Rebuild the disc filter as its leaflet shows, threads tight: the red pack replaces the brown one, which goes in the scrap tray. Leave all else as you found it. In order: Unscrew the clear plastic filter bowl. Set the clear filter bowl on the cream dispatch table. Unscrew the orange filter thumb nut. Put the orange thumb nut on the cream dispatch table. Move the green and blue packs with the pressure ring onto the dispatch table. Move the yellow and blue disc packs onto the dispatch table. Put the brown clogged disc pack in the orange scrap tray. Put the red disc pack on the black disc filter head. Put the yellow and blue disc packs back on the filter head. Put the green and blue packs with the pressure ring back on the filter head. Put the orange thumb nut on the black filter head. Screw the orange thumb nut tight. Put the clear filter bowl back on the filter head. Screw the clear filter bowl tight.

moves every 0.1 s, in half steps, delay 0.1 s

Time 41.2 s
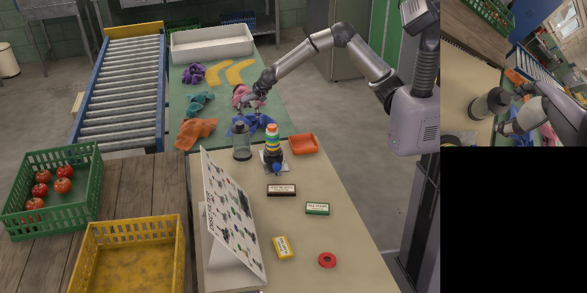C535 R511723626502600500409502542055t512505605i520573605m505573605r491534555e597642612

R547490476502634501500e478524359
R549492475502634501500e473538391
R549494471502634501500e467546420
R548496469500634500500
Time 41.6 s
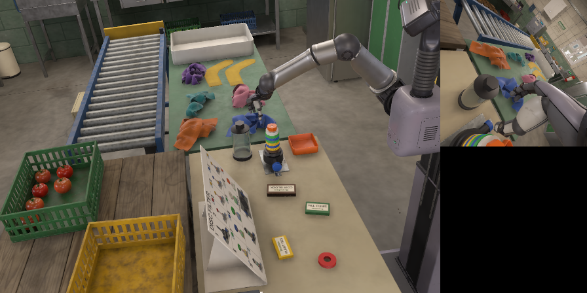C535 R518721624500600500461500592055t512505605i520573605m505573605r491534555e594644587

R548498469500632500500
R547500471498630499500
R545500472500622497500
R541500474500610497500
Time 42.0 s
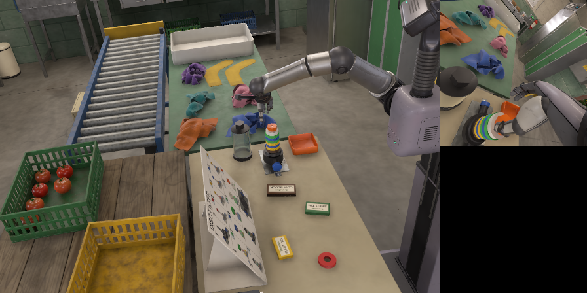C535 R526721619499600500542500591055t512505605i520573605m505573605r491534555e588652580

R535500479500592497500
R528498484498576499500
R520498491500554500500
R513498493500536500500
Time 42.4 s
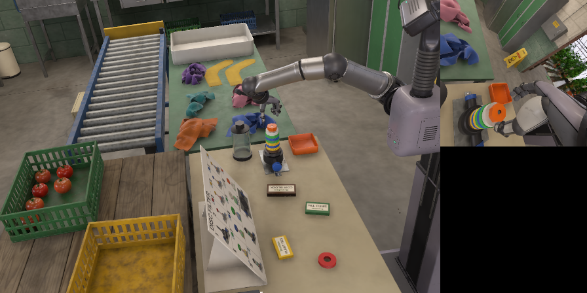C535 R532721616500600500581500559055t512505605i520573605m505573605r491534555e584657582

R509498495500520500500
R505498497500510500500
hold
R504498498
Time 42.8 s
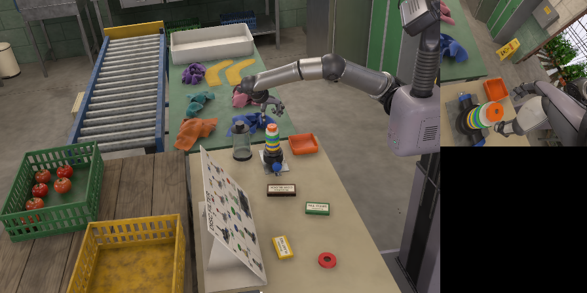C535 R533721616500600500587500548055t512505605i520573605m505573605r491534555e583658583

hold
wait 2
R501506498
R501514498t500505500i500498500m500498500
R501530498500502500500t500501500i500499500m501499500
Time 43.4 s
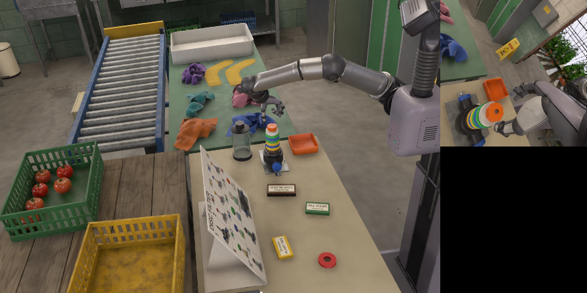C535 R533721616500600500588500548055t512505605i520573605m505573605r491534555e583658583

R501542498t500504500i500498500m500498500
R503548500t500499500i499500500m500501500
R502546501t500503500i500496500m500496500
R503540500t500511500i500489500m500488500
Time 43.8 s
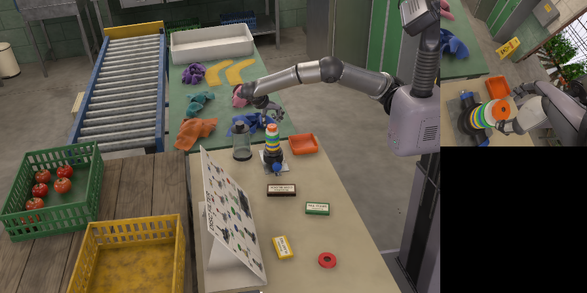C535 R533728616500600500588500548051t512508605i520572605m505572605r491534555e581661583

R501530498i500489500
Rt500511500i500488500m500489500
R503508497t500499500i500499500m500499500
Rt501511498i499494499m500494498r500500499
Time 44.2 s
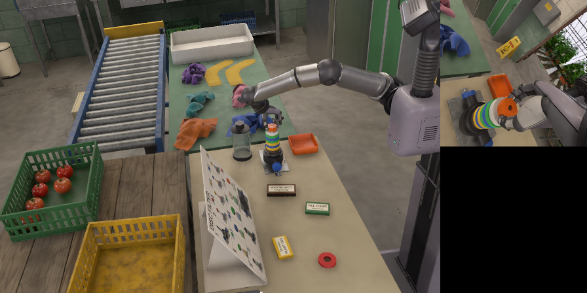C535 R533732616500600500588500547033t512516605i520561606m505561606r491534555e580663583

R500506497t502525493i498489497m500489496r500500497
Rt503534487i498484495m499485494
Rt503532488m499485494
Rt504533488i499482495m499482494r500500498
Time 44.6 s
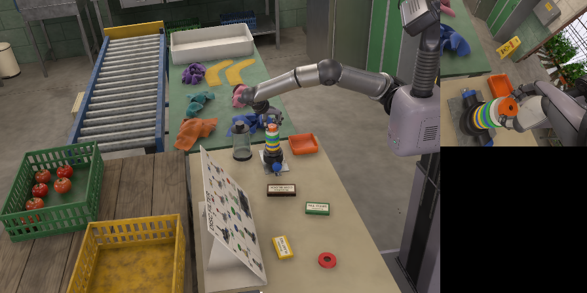C535 R533733616500600500588500548031t512518604i519561605m505561605r491534552e580663583

Rr500500498
R503500497500494500500t504533487i498482495r500500498
R501502496500456500500
R501502498500412500500t504532488i497484496m500484494r500501498e537450470
R501500498500378500500t503531489e555424480
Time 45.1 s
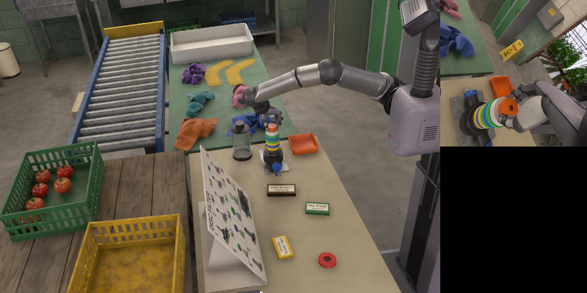C535 R533733616500600500582500557030t514518604i520560605m504560605r491534550e581662582

R501500498500362500500e566414492
R501500498500354500500t500530490i498484496m501485495r500501498
R501500498501352498500t499528490i498485496m501486495e572424499
R501500498501352498500t499527491i499487496m501487495
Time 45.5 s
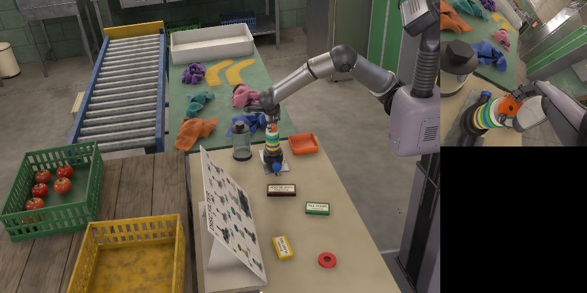C535 R533733616499600500532500595030t515517605i520560605m504560605r491535548e590650580

R503502497501352498500t499521494i499490497m501491497
R503500497500352500500t500508499i500497499m500497499
R503500497500352500500t501500500i499501500m499501500r500500501
R503500497500352500500t501499500i499503500m499502500
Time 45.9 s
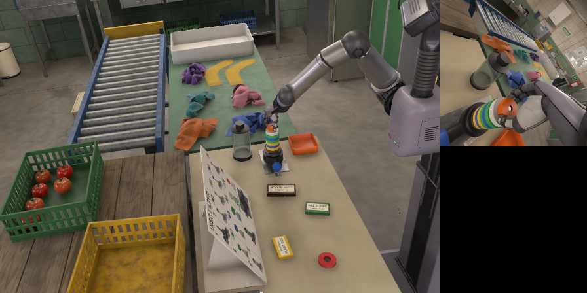C535 R533733616500600500445500583032t514515605i520560605m504560605r491536547e600640582

R505502497500356500500m500502500
R505502497500372500500
R504500498500392500500t497505500i500499500m502499500r500498508
R501498498500408503500t498510499i500496500m501496500r500498506e555550747
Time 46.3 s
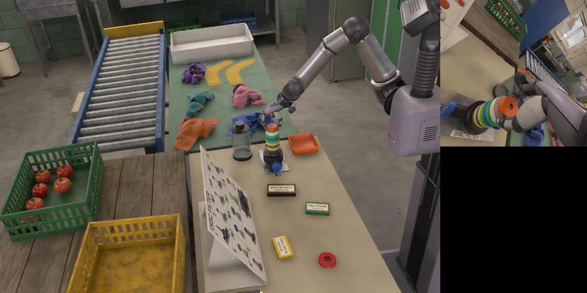C535 R533733616501600500403501523036t515514605i519563605m504562605r491536548e605635600

R500498497500414503500t499515497i500492499m501493498r500499502e561596747
R501498496500412503500t500515497i500491499m500492498r500500498e555636722
R501498493499406502500t499508498i500495499m500496499
R502498494499396502500t500506499i499497499m500497499r500500498
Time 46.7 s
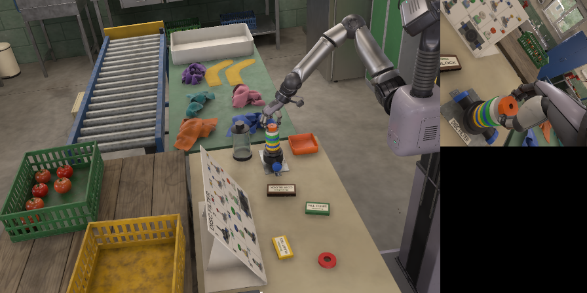C535 R533733616501600501403501474031t513517605i520562605m505561605r491534552e613646639

R503498497499382502500t501505499m501498499r500500498
R503498500499370502500i500499500r500501498
R503498500497362500500t503507499i500498500
R504496498497356500500t502509499i500496500m500496500r500501499
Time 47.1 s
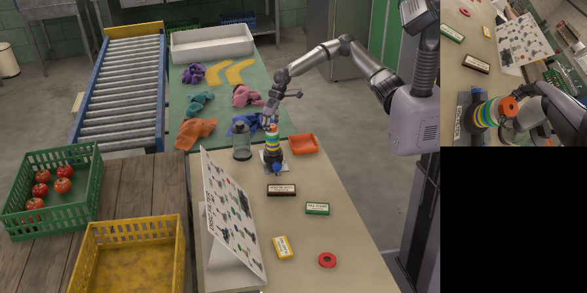C535 R533733616501600502438502422033t513516604i520562605m505561605r491534550e614671657

R504496498496352502500i499495499m500495499r500501498
R504498495496352502500i499494499
R504498495497352500500t501505499i499495499m500495499
R504498495497352500500t501504499m500496499
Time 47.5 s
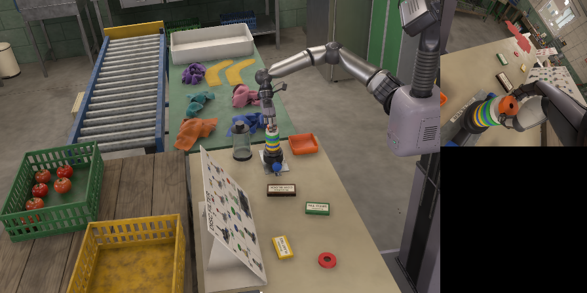C535 R532733616500600501513501401032t514518604i520563605m505562605r491536548e600675651

R505498497500352500500
R504498498500368500500t501503500i500497500m500498500
R504496498501408498500t500501500i500499500m500499500
R503496500500448497500t500499500i500502500m500501500
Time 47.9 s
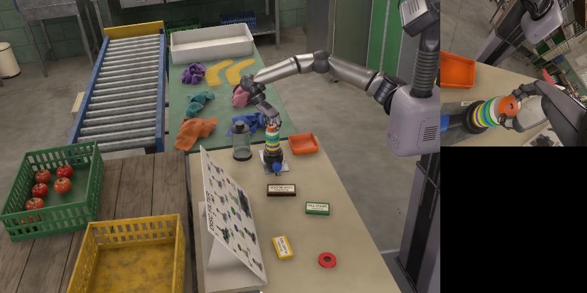C535 R533733616499600500579501438033t514517605i519563605m504562605r491536547e586677636

Rt500498500i500503500m500503500
R504498501500492500500t500497500i500504500m500504500
R504498498t500495500i500504500m501505500r500500501
Ri500502500r500499504
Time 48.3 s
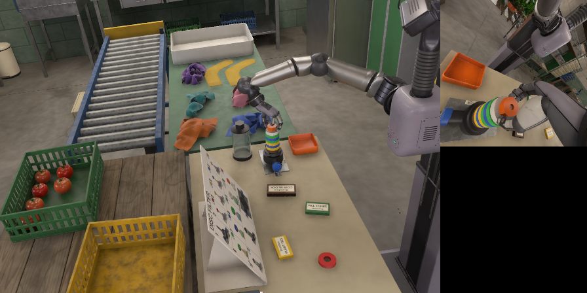C535 R533733616500600500587500451039t514514605i519567605m504566606r491536547e583677632

Rt499497500m501502500r500499504
Rr500499505
R501498498500518500500r500499504
R501498498500560500500r500499503
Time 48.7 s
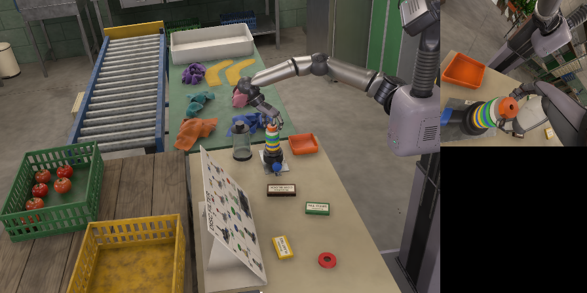C535 R533733616500600500587500451045t513511605i519568605m505568606r491534553e583677632

R503498500500602500500
R503498500500632500500r500500501e576494590
R504498498500644500500
R503496497497650500500
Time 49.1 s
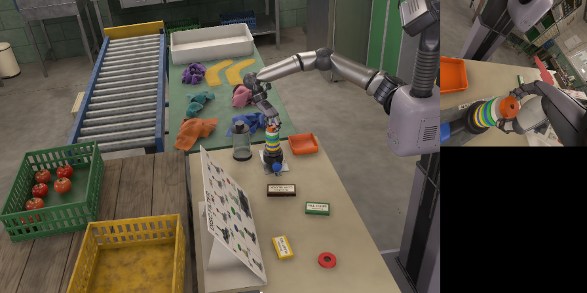C535 R533733616499600501549501413045t513511605i519568605m505568606r491534555e589676640

R504496495497652500500
R502496494497652500500
R501498493496648502500
R499496492496642502500
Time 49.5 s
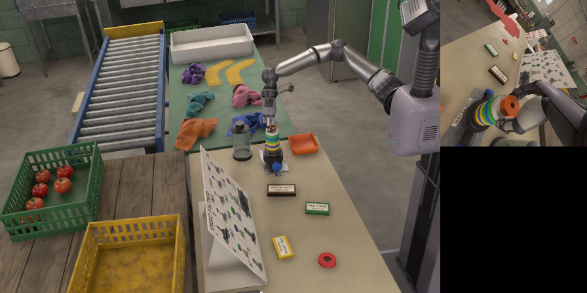C535 R533733617501600502468503405045t513511605i519568605m505568606r491534555e606675654

R500496490496634502500e555432496
R499496492495618503500e530396460
R499496494496604505500
R501496498497594503500e482344370
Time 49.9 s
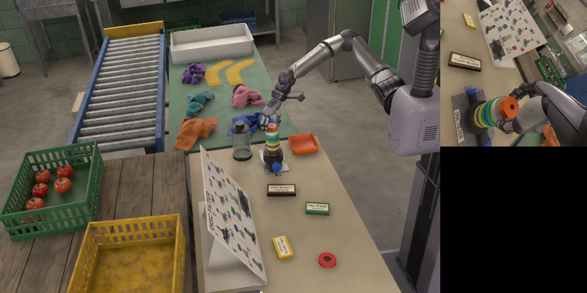C535 R533733616501600501413501450045t513511605i519568605m505568605r491534555e616665655

R502494501499590502500
R502496501497588500500e447368272
R501496498497586500500
R500496497499586502500
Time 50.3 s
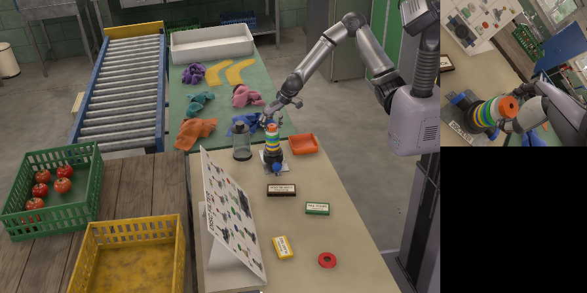C535 R533733616501600500400501498045t513511605i519568605m505568605r491534555e612641630

R500494497500602503500e461484299
R498496499500622503500
R498496499500640503500
R500498497502648501500
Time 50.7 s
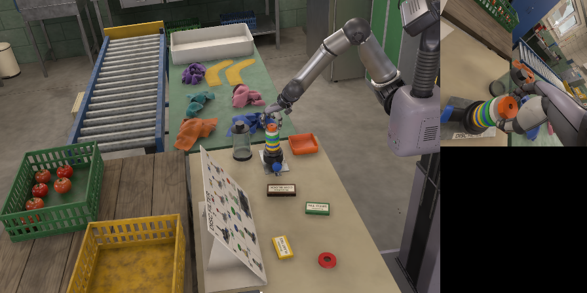C535 R533733616501600500415501553045t513511605i519568605m505568605r491534555e605635597

R501498496500650500500e451540450
R503500493500650500500
R503500493500650500500e434560480
R505502494498650499500e430570495
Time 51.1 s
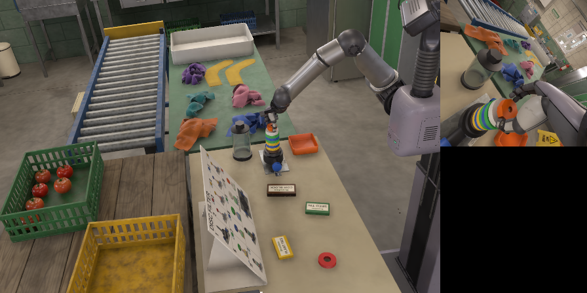C535 R532732616499600500483500599045t513510605i519568605m505568605r491534555e598640587

R505500494498650499500e427576511
R505500497500650497500t500503500i500497500m500496500e429582518
R504498495500648497500t500505500i500495500m500495500
R504498495500642497500t500505500i500495500m500495500
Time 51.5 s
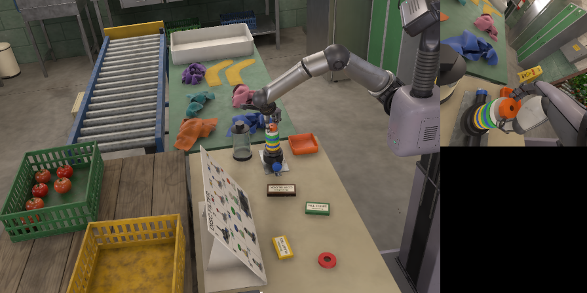C535 R533733616499600500554501584044t513511605i519567606m505568606r491534555e587652587

R503498497498604499500t500505500i500496500m500496500
R503498497498552499500t500503500
R503496497500480500500t500509498i500495499m500495498r500500499
R504496495500420500500t501512498i500494499m500493498r500500497
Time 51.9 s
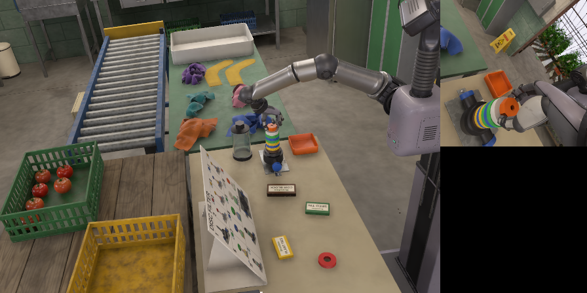C535 R533733616500600500593500537034t513516605i520562606m505563606r491534555e579662592

R504496495502378501500t501510498m500495498e548436454
R503496497502358501500t499511498i499494499m500493499
R504496498503350500500t498510498r500500498
R504494498501348498500m500494499r500500498e573422479
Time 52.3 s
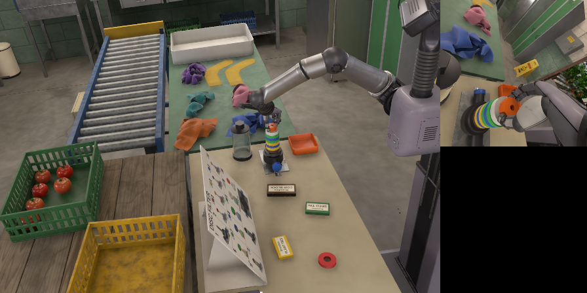C535 R533733616499600499554501584031t514517604i520561605m505561605r491534552e585654586

R504496498501348498500t498508499i500496500m500496499r500500498
R504496498501350498500t498506499i500498500m500498499r500501498e571432514
R504496498502350501500t498505499i500499500
R505496497500350500500t498504499m500499500
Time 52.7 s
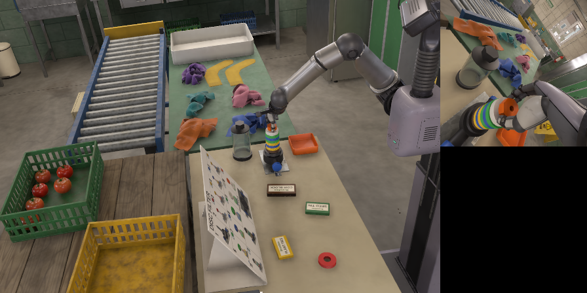C535 R532733616500600500474500597032t514515605i520560606m505561605r491534550e596642584

R505496497500348500500i500500499r500500501
R507498498500352500500t498504500r500500502
R507498498500370500500
R506500499500392500500t497508499i500499500
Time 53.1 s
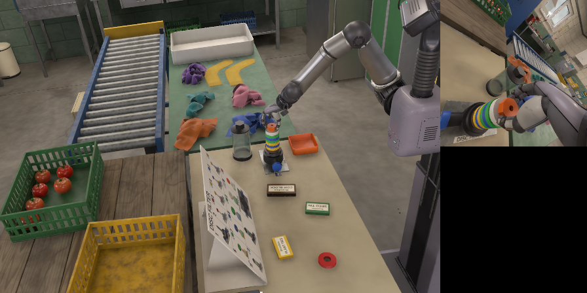C535 R533732616500600500412500547033t514515605i520561605m505561606r491535551e604636592

R504500501500408500500i500498500m500498499
R502498501499416502500t497506499i500497500r500500499e558568753
R502498501499416502500t497504499
R500500500499412502500
